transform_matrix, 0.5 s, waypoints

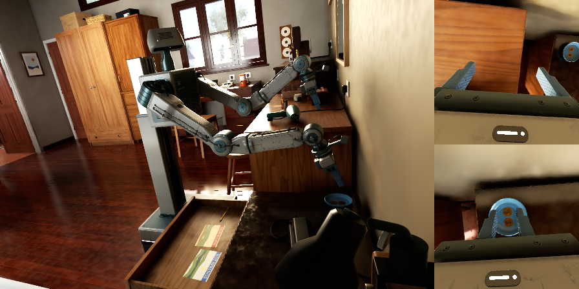R 855 -299 181, 42 1 -91, 2 -100 0, 32. L 788 42 411, 29 0 -96, 0 -100 0, 110. Camera 789 -1286 678, -36 88 -30, 93 33 -16
right matrix: 0.905 0.016 0.425 0.855 0.014 -1.000 0.008 -0.299 0.425 -0.001 -0.905 0.181; gripper: 0.032
left matrix: 0.957 0.002 0.292 0.788 0.004 -1.000 -0.004 0.042 0.292 0.005 -0.957 0.411; gripper: 0.110

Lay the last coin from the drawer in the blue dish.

right matrix: 0.906 0.015 0.424 0.854 0.012 -1.000 0.008 -0.298 0.424 -0.002 -0.906 0.209; gripper: 0.109
left matrix: 0.956 0.002 0.292 0.788 0.004 -1.000 -0.004 0.041 0.292 0.004 -0.956 0.411
